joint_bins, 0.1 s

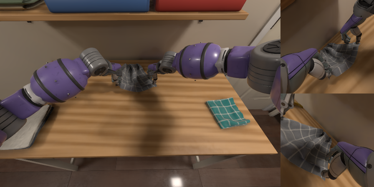R joints 109 24 -115 72 60 -32 52, 643 -68 837, 2 1 -100, 94 35 2, 32, tips 15 23 124, 21 70 125, 4 70 125, -13 71 121. L joints 76 37 -59 101 36 -71 43, 574 115 892, 2 0 -100, -98 20 -2, 0, tips 15 -41 124, 22 -52 126, 5 -48 124, -13 -47 122. Torso joints 440. Base. Head 0 52. Camera 158 0 1317, 62 0 -78, 0 -100 0

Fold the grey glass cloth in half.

128 127 128 127 128 128 128 84 128 128 128 128 128 128 128 128 128 128 128 128 128 128 128 128 128 128 128 0 128 128 128 128 128 128 128 128 128 128 128 128 128 128 128 128 128 128
